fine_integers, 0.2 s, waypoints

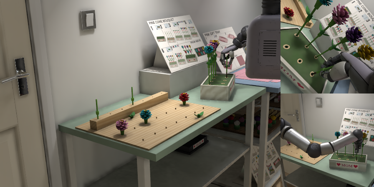R 293 -619 903, 3 1 -100, 100 3 3, 6, tips 13 28 104, 21 45 106, 5 48 105, -8 35 50. Base. Camera -15 1337 1311, 37 -89 -27, -93 -38 -5
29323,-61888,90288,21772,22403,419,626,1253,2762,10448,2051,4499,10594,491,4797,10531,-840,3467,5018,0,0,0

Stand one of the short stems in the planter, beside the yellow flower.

29337,-61906,88306,21764,22395,419,0,1433,3285,10330,1918,4084,10409,459,4614,10423,-839,3465,5027,2,-6,1
